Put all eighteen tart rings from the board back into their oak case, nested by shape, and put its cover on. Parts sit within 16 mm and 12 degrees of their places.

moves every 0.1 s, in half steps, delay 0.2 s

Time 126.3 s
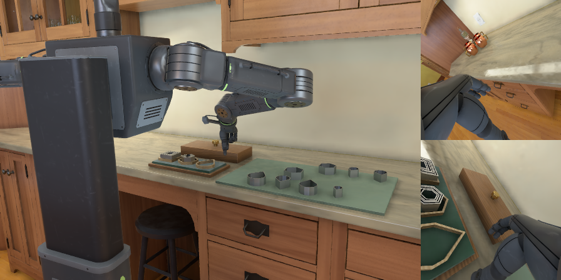C512 R513577564500600500508500600067t513500604i520579605m506579605r491534555l482533550e555514481 L336547586501600500532500405081t513510603i518411604m503410605r489410602l476412586e313499494

R640498461
R640498460
R639498459
R639498459
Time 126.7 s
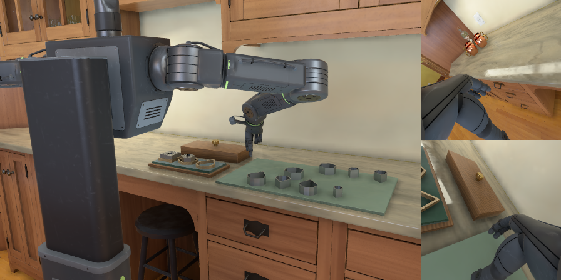C512 R533577558500600500507500600067t513500604i520579605m506579605r491534555l482533550e559509467 L337547586501600500532500405081t513510603i518411604m503410605r489410602l476412586e313500494

R639498459
R639500459
R639500459
R639506459
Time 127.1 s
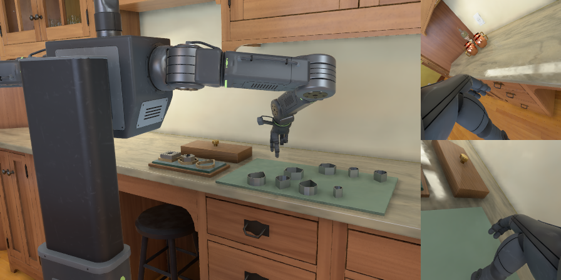C512 R555577552500600500507500600067t513500604i520579605m506579605r491534555l482533550e560507458 L337547586500600500532500405081t513510603i518411604m503410605r489410602l476412586e312500494

R636510459e500508506
R626516464
R612520467501498499500
R587520474
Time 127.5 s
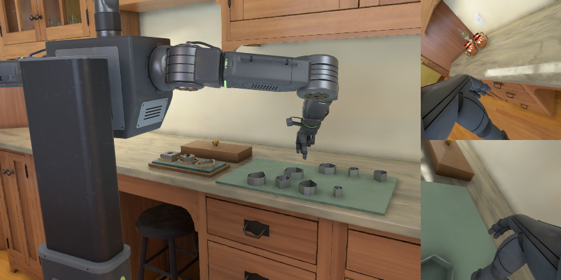C512 R580578545499600500507500600067t513500604i520579605m506579605r491534555l482533550e560507456 L337547585500600500532500405081t513510603i518411604m503410605r489410602l476412586e313500494

R562516481
R535510489
hold
hold
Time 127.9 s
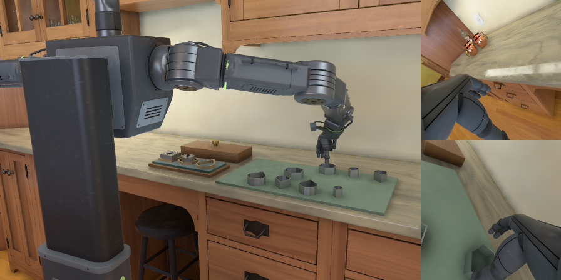C512 R596582540499600500506500600067t513500604i520579605m506579605r491534555l482533550e559511459 L337547586500600500532500405081t513510603i518411604m503410605r489410602l476412586e313499494

hold
hold
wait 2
R497498500
R496498499
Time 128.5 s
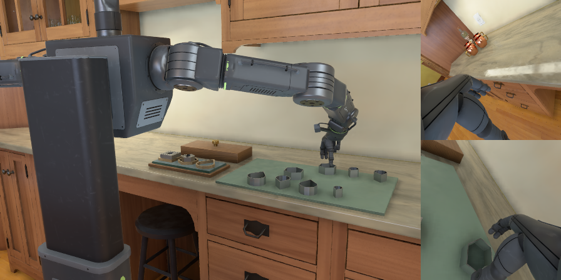C512 R598582540500600500506500600067t513500604i520579605m506579605r491534555l482533550e559512460 L337547585500600500532500405081t513510603i518411604m503410605r489410602l476412586e313499494

hold
hold
hold
R501510496
R504522493
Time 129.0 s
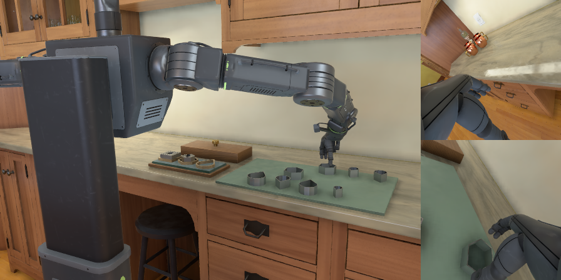C512 R598582540500600500506500600067t513500604i520579605m506579605r491534555l482533550e559512460 L337547585500600500532500405081t513510603i518411604m503410605r489410602l476412586e313499494

R504530493
R501530496t500503500i500497500m500497500
R500522497t500509500i500491500m500492500
R499514499t500512500i500488500m500488500
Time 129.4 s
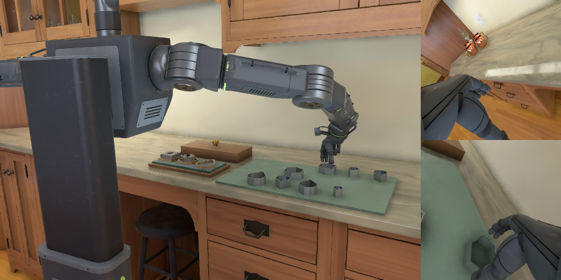C512 R599586539500600500506500600067t513500604i520579605m506579605r491534555l482533550e559513461 L337547585500600500532500405081t513510603i518411604m503410605r489410602l476412586e313499494

R499508499t500508500i500493500m500492500
Rt500505500i500498500m500498500
Rt501514499i499495500m500496499r500500498l500500498
Rt502523496i499490499m499491498
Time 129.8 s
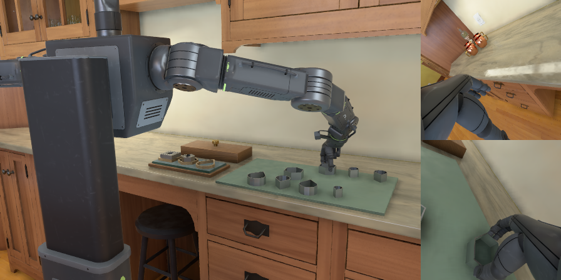C512 R599588539500600500506500600050t513508604i520570605m506570605r491534555l482533550e558515462 L337547585500600500532500405081t513510603i518411604m503410605r489410602l476412586e313499494

Rt502523496i499489499r500500497
Rt502525495i499486498m500487497l501500498
R499488499r500500498
R499466499r500500498l501500498
R487438502r500500498l500500498
R463416507
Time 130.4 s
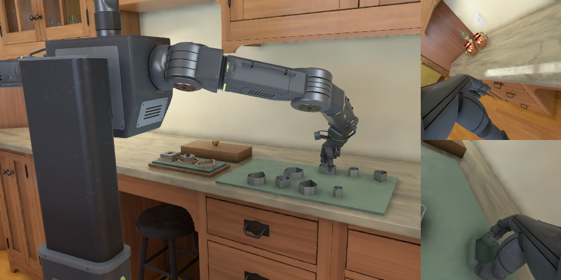C512 R598588539500600500506500600048t513510604i520570605m506570605r491534552l482533547e558515462 L337547585500600500532500405081t513510603i518411604m503410605r489410602l476412586e312499494

R431418515m499488498r500500498l500500498e508448461
R398440525500500500500
R375468532
R366486536t501525495r500501498l500501499
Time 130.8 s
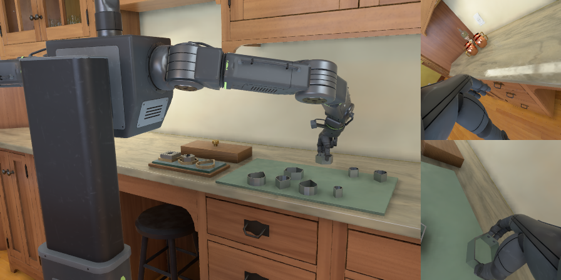C512 R596579540500600500506500600047t513510604i520570605m506570605r492534550l482533545e560509457 L337547585500600500532500405081t513510603i518411604m503410605r489410602l476412586e313499494

R363494537
R360496537
R360496537
R358498535
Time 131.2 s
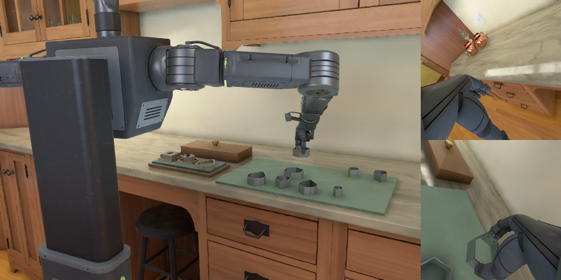C512 R574574546501600500506500600047t512510604i520570605m505570605r492535548l482534543e560505454 L337547586500600500532500405081t513510603i518411604m503410605r489410602l476412586e312500494

R360498537e499504545
R361498535e497506557
R363498537
R361498535
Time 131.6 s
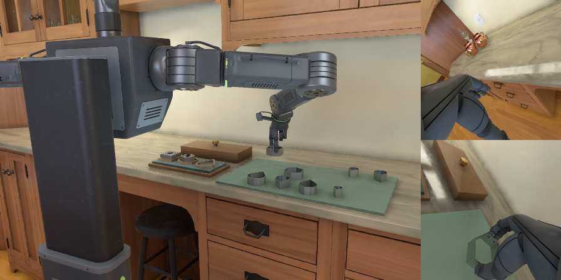C512 R551574553501600500506500600047t512510604i520570605m505570605r492535548l482534543e560506459 L337547585500600500532500405081t513510603i518411604m503410605r489410602l476412586e313500494

R361498535
R361498535
R363498537e473524594
R363498537e464524600
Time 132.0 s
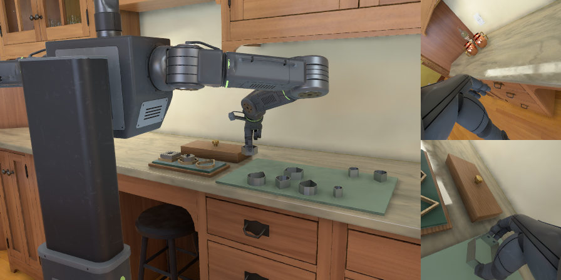C512 R529574559500600500506500600047t512510604i520570605m505570605r492535548l482534543e559508470 L337547586500600500532500405081t513510603i518411604m503410605r489410602l476412586e313500494

R363498537e457524602
R361498535501502501500e448522607
R363500534
R365500534
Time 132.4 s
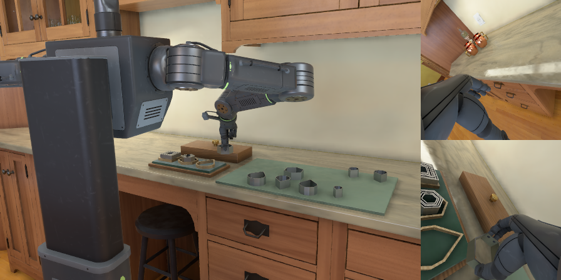C512 R507574566500600500506500600047t512510604i520570605m505570605r492535548l482534543e554512486 L337547586500600500532500405081t513510603i518411604m503410605r489410602l476412586e313499494

R377500530
R395504525
R420508519
R445516512
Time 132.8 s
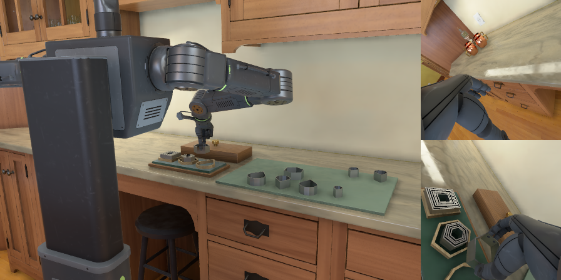C512 R485574572500600500507500600047t512510604i520570605m505570605r492535548l482534543e543516503 L336547586500600500532500405081t513510603i518411604m503410605r489410602l476412586e313500494

R468516506
R485512502
hold
hold
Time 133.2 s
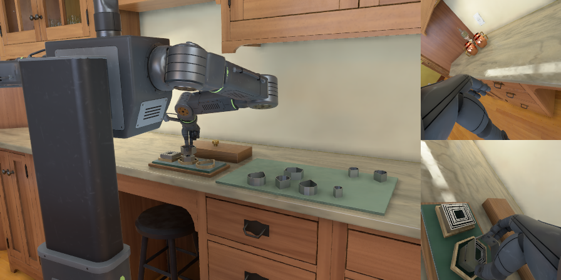C512 R474576575500600500507500600047t512510604i520570605m505570605r492535548l482534543e536520510 L336547586500600500532500405081t513510603i518411604m503410605r489410602l476412586e313500494

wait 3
R501498496
R504498496
Re500492503
hold
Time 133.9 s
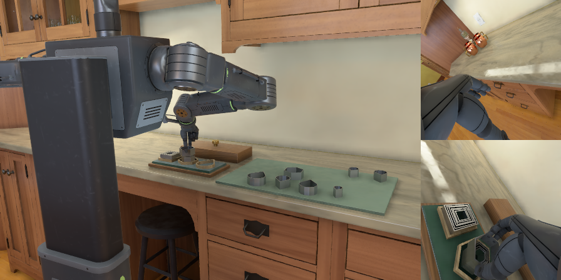C512 R473577575500600500507500600047t512510604i520570605m505570605r492535548l482534543e535520511 L336547586500600500532500405081t513510603i518411604m503410605r489410602l476412586e313500494

hold
hold
hold
R501502499500500497500
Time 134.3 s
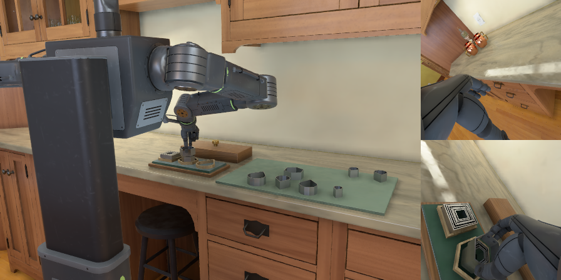C512 R474577575500600500507500600047t512510604i520570605m505570605r492535548l482534543e536520511 L336547586500600500532500405081t513510603i518411604m503410605r489410602l476412586e313500494

R501506499
R501512499
R503514497
R503518497
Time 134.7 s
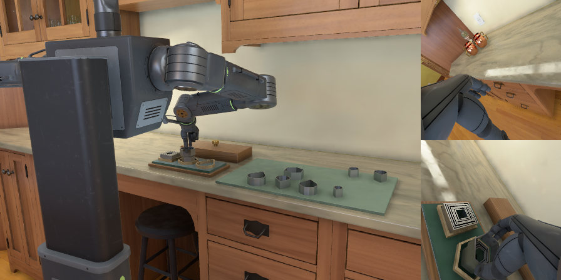C512 R474578575501600500507500600047t512510604i520570605m505570605r492535548l482534543e535520511 L336547586500600500532500405081t513510603i518411604m503410605r489410602l476412586e313500494

R501522496
R500524497
R500524497501502501500
R501522499
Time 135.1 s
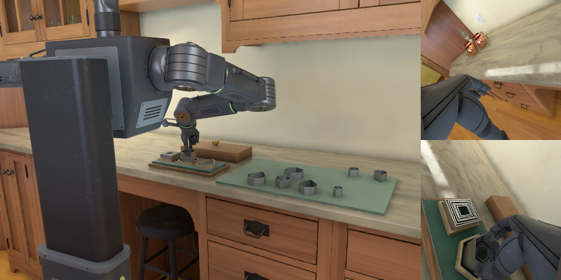C512 R474581575501600500507500600047t512510604i520570605m505570605r492535548l482534543e535521511 L336547586500600500532500405081t513510603i518411604m503410605r489410602l476412586e313500494

R503518497
R501510499500500500500
R500504497
hold
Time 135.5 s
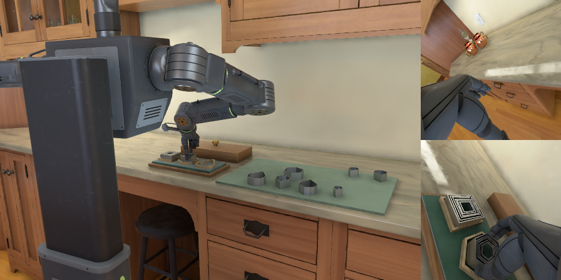C512 R474585575501600500508499600047t512510604i520570605m505570605r492535548l482534543e534524510 L336547586500600500532500405081t513510603i518411604m503410605r489410602l476412586e313500494

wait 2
Rt501513499i499493500m500494499r500501500
R503500497t500501500i500499500m500499500r500500499
Rt500499500i500501500m500501500r500499500
Rt500499500i500502500m500502500r500499500
Rt500499500i500502500m500502500
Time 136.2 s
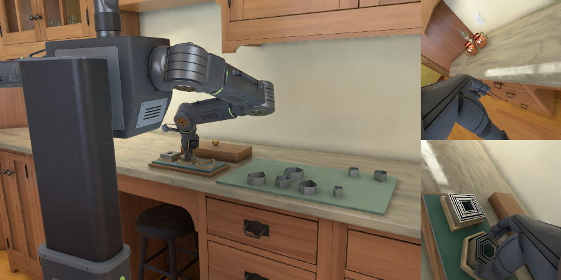C512 R474585575501600500508500600050t512508605i520570605m505570605r492535547l482534543e534524510 L336547586500600500532500405081t513510603i518411604m503410605r489410602l476412586e313500494

Rt500498500i500503500m500503500
Rt500492500i500506500m500506500r500500502l500499503
Rt500494500i500504500m500504500r500500504
Rt500497500l501498503
Rl501499504
R500498497r500500502
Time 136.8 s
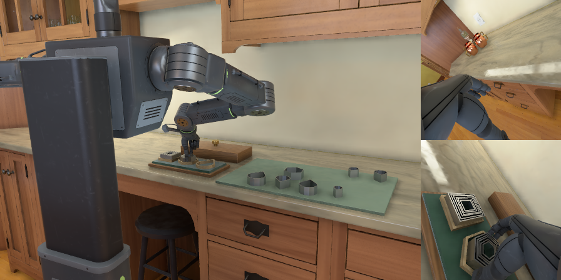C512 R474585575501600500508500600062t512502605i520577605m505576605r492534549l482533545e534524510 L336547586500600500532500405081t513510603i518411604m503410605r489410602l476412586e313500494

R500496497
R501484496r500500502
R504464496r500500502l500500501
R526452486t500494500i500506500m500506500e526470486
